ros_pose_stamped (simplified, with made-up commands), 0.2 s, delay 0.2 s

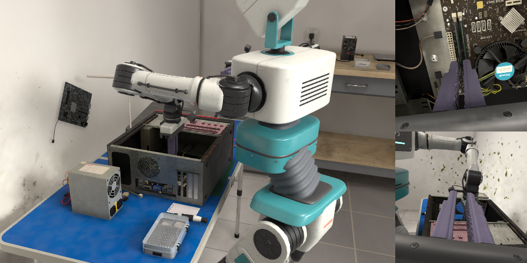R 446 -224 353, -23 97 0, 97 23 0, 16. L 426 107 69, 0 0 -100, -40 92 0, 8. Base. Camera -555 1032 739, 63 -68 -38, -73 -68 1
right_pose: {position: {x: 0.4456, y: -0.2241, z: 0.3532}, orientation: {x: -0.440, y: -0.553, z: -0.440, w: 0.554}}
right_gripper: {position: 0.0161}
left_pose: {position: {x: 0.4256, y: 0.1070, z: 0.0692}, orientation: {x: 0.203, y: -0.979, z: -0.001, w: 0.001}}
left_gripper: {position: 0.0082}
base: {forward: 0.0000, left: 0.0000, turn_left: 0.000}

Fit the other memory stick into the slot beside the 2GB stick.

right_pose: {position: {x: 0.4456, y: -0.2244, z: 0.3532}, orientation: {x: -0.440, y: -0.553, z: -0.440, w: 0.554}}
left_pose: {position: {x: 0.4280, y: 0.0985, z: 0.0691}, orientation: {x: 0.204, y: -0.979, z: -0.001, w: 0.001}}
left_gripper: {position: 0.0091}
base: {forward: -0.0001, left: 0.0000, turn_left: 0.000}
